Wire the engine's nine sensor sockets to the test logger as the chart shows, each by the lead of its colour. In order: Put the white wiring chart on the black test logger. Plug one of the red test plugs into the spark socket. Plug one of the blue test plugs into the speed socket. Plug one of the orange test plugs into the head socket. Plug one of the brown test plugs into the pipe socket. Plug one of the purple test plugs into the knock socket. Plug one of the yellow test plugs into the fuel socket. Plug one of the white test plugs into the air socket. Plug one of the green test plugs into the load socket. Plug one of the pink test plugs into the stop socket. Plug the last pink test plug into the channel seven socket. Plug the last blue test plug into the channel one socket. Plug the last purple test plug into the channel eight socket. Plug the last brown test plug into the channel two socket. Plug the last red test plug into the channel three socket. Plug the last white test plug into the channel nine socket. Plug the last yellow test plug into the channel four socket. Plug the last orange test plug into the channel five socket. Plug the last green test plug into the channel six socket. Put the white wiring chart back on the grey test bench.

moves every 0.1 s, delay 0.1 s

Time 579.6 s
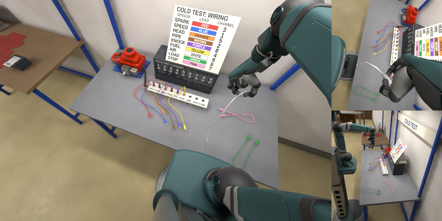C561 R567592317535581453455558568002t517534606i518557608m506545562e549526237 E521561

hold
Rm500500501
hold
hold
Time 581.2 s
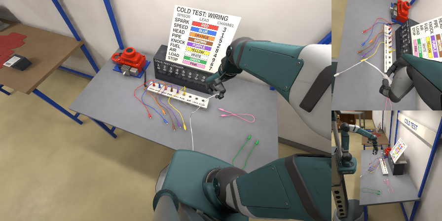C561 R555622338528588462464547581002t517534606i518557608m506546563e552526254 E521561

R481532534515521507500
R483531532515522508500
R484529530515522510500
R486528528515522511500
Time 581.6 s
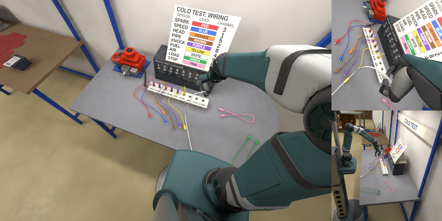C561 R547636352508596474488527596002t517534606i518557608m506546563e551527265 E521561

R488528527515522512500
R490527527515522513500
R492527526514521515500
R494526526514520515500
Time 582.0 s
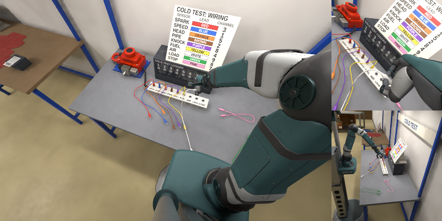C561 R542648365485599495516508598002t517534606i518557608m506546563e550530276 E521561

R496525525514520516500
R499523524513519516500
R503521523513518516500
R506520523513517517500
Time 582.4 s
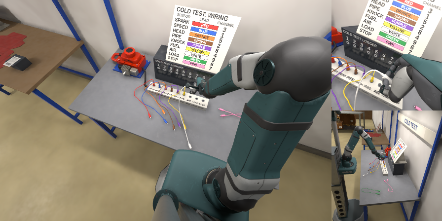C561 R539657375467593516540498592002t517534606i518556608m506546563e550536290 E521561

R509521523512517518500
R511523523512517518500
R511529521512515517500
R510537517510512514500
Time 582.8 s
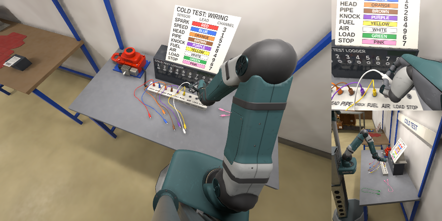C561 R542667387451575544564497577002t517535606i518556608m506546563e551547305 E521561

R507542511506507508500
R504542504
R502534500
R502524499t501512495i503486491
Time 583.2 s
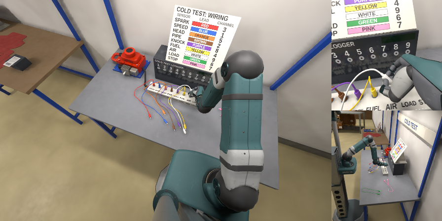C561 R544682391448567553570498571002t517535606i518556608m506546563e552564320 E521561

R501512500t501508497i502490493m500500499
Rt501506498i502491494
hold
hold
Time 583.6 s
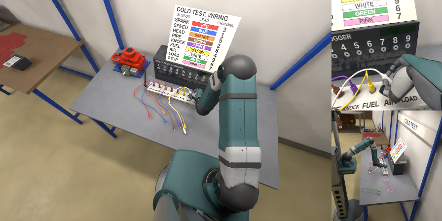C561 R544688391448567553570498571002t517534606i518557608m506546562e552570324 E521561

R501500500
hold
R500501500503502503500
R499502500508504507500
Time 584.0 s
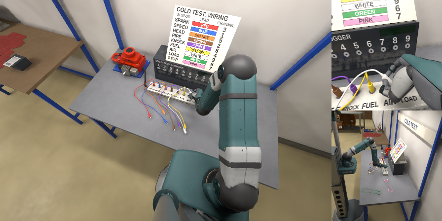C561 R544688391448566554571498571002t517534607i519557608m506546562e552570324 E521561

R499504501512505511500
R499505501514506514500
R499505501514505514500t501509496i502490493m500499501
R499504501513504512500t501510495i502488492
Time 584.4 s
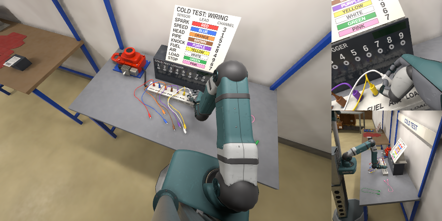C561 R543689392443547568576499565002t517534607i519557608m506546562e552579328 E521561

R499502501508502508500t501511495
R500501500503501504500t501507497i501491495
hold
hold
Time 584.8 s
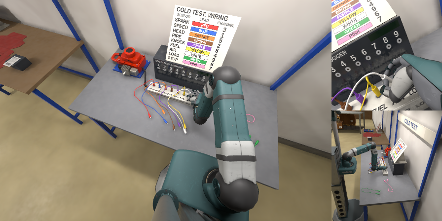C561 R543690392441534573578500562001t516534606i522556608m506545563e552586331 E521561

hold
hold
R499502498500500502500
R498504497500501504500
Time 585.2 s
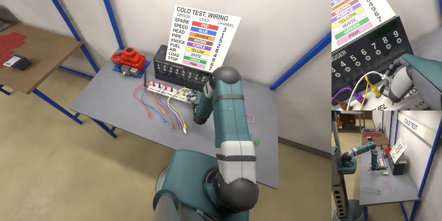C561 R543690392441534574578500562002t516534606i520556608m506545563e552587331 E521561

R498506498
R499505499499500501500
R500504500
R500504500500500500500t503507497i500491494
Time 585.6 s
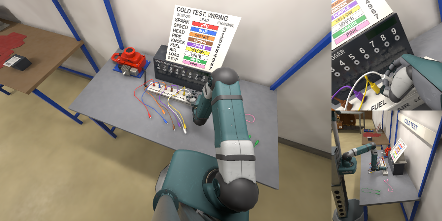C561 R542692391441532574579504562002t516534606i520556609m506545563e551589331 E521561

Rt503508496i500490493
Rt503510495i501489492
Rt503512495i503487492
Rt503513494i503485490
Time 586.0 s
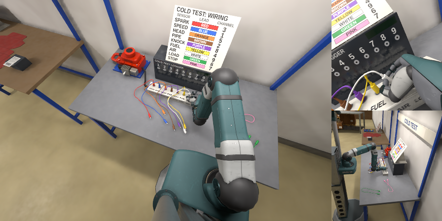C561 R542692392441532574579503562002t517534606i518557608m506545563e551589331 E521561

Rt503515493i504483489
R502501498t503516492i504482487
R504501498499501500500
R505502497i504483488
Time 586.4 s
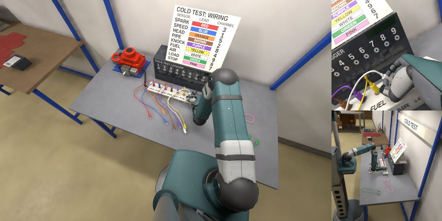C561 R543692392441532574579503562001t517535606i519557609m506545563e551589331 E521561

R505502496500501500500
R503504496
R501506496
R500506497
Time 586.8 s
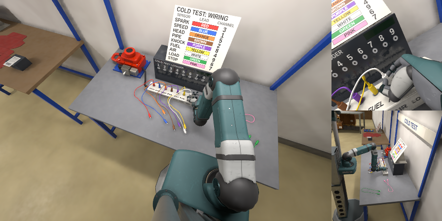C561 R544693391441532575579503561001t518535606i518557609m506545563e552590331 E521561

R500507497
R500508497
R500508497
R500507497
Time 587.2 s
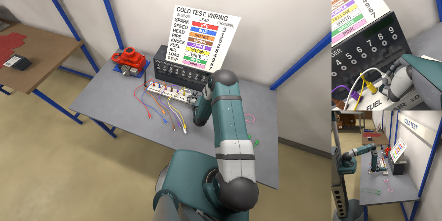C561 R544694391441532575579503561001t519535606i518557609m506545563e552591332 E521561

R500508497
Rt501517491
hold
hold
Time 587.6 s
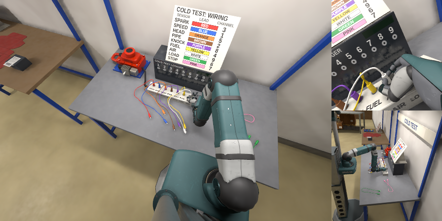C561 R544694392441531575579502561001t519535606i518557609m506545563e552592332 E521561

R500504497t500509496i502491495
R500501497t500499500i500499500
Rt500497501i500502500
R501500497t500495501i499504500
R504495494500501501500t499494499i499509499m500500502
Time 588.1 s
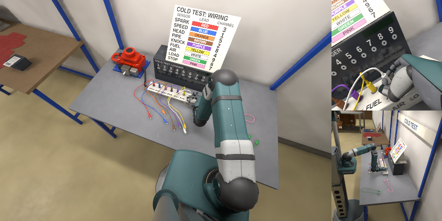C561 R544694391441532574579503561003t519534606i518559609m506545563e552591332 E521561

R509487489500502500500t499494501i499509498m500497505
R512474485500502500500t498497500i499505499m500498508
R512463484500502499500m500499507
R512462488499501495500i500499500m500501506
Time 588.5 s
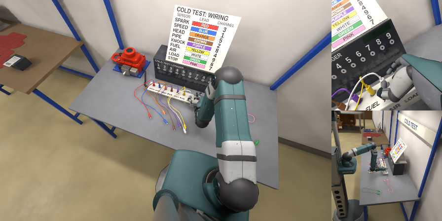C561 R546690387443533575580503560013t519527606i517567608m506543566e554585330 E521561

R512467492497499488500m500501504
R512475495494497481500
R512482497492495476500
R512486497491493474500
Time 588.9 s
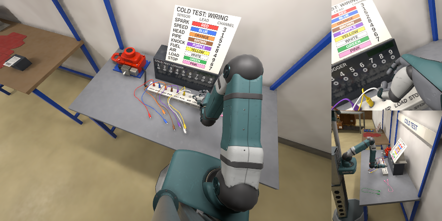C561 R552676382448542574580495559013t517527606i517567608m506543573e557568322 E521561

R512487498491492474500
R512487498491491475500
R512487498490491475500
R512487498490490475500
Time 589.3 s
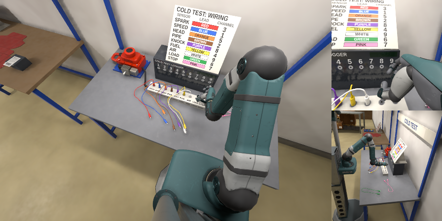C561 R558670381464571561566473571013t517527606i517567608m506543574e559556313 E521561

R512488498490489475500
R512488498490488476500
R512488498490488477500
R512488498490487477500
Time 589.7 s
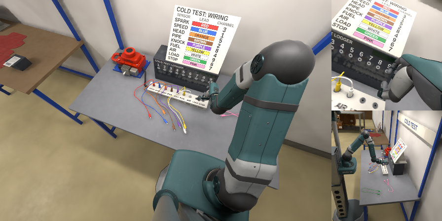C561 R564665379485588545541464584013t517527606i517567608m506543574e560546304 E521561

R512489497490486477500
R512489497490486478500
R513489498489485478500
R512489498489484478500
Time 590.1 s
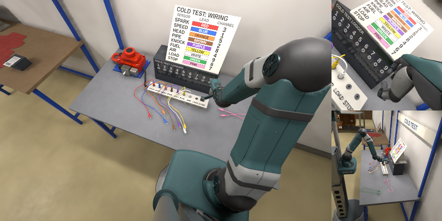C561 R570661378509595531511469594013t517527606i517567608m506543574e560540296 E521561

R512490497489483479500
R512490497490483479500
R512490497490483480500
R511491497491485483500
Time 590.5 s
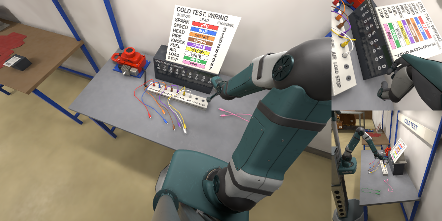C561 R576656376533592521480485597013t517527606i517567608m506543574e559537291 E521561

R510493498492487486500
R508495498494490490500
R505497498496494494500
R502498499498497497500
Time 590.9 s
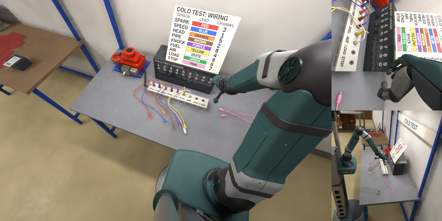C561 R581653375548585519460503591013t517527606i517567608m506543574e559535288 E521561

R501499500
hold
hold
B500500502
B500500508
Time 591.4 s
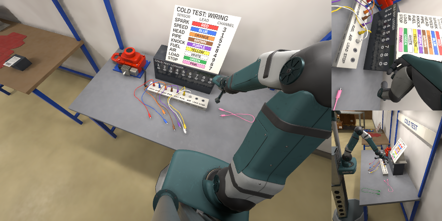C561 R581653375550584519457506590013t517527606i517567608m506543574e559535287 E521561

B500500517
B500500526
R499500500 B500500534
B500500542
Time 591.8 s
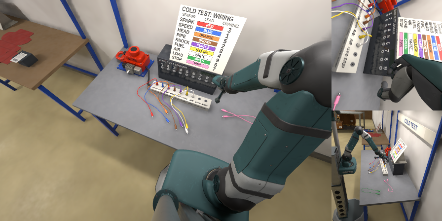C561 R581653375550585519457505590013t517527606i517567608m506543574e559535287 E521561

B500500550
B500500557
R499500500 B500500563
B500500568
